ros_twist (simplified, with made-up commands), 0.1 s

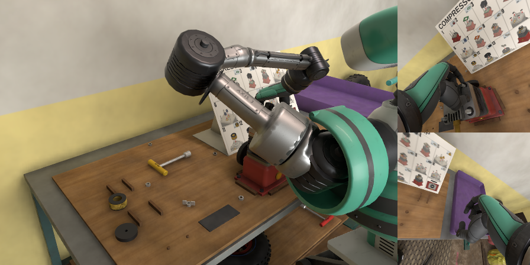R 416 -343 284, 0 1 -100, 100 -9 0, 12, tips 17 28 107, 18 66 108, 6 43 74, -10 41 66, -21 38 59. L 395 97 179, 3 1 -100, -93 -37 -3, 4, tips 18 -33 106, 18 -60 108, 6 -44 68, -10 -41 60, -22 -40 54. Base. Camera -297 638 578, 81 -37 -46, -41 -91 1

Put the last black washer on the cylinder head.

right_twist: {linear: {x: 0.000, y: 0.000, z: 0.000}, angular: {x: 0.00, y: 0.00, z: 0.00}}
right_gripper: {position: 0.012}
right_thumb: {thumb_x: 0.000, thumb_y: 0.000, thumb_z: 0.000}
right_index: {index_x: 0.000, index_y: 0.000, index_z: 0.000}
right_middle: {middle_x: 0.000, middle_y: 0.000, middle_z: 0.000}
right_ring: {ring_x: 0.000, ring_y: 0.000, ring_z: 0.000}
right_little: {little_x: 0.000, little_y: 0.000, little_z: 0.000}
left_twist: {linear: {x: 0.000, y: 0.000, z: 0.000}, angular: {x: 0.00, y: 0.00, z: 0.00}}
left_gripper: {position: 0.003}
left_thumb: {thumb_x: 0.010, thumb_y: 0.018, thumb_z: 0.009}
left_index: {index_x: 0.000, index_y: 0.000, index_z: 0.010}
left_middle: {middle_x: 0.000, middle_y: 0.000, middle_z: 0.000}
left_ring: {ring_x: 0.000, ring_y: 0.000, ring_z: 0.000}
left_little: {little_x: 0.000, little_y: 0.000, little_z: 0.000}
cmd_vel: {linear: {x: 0.000, y: 0.000}, angular: {z: 0.00}}
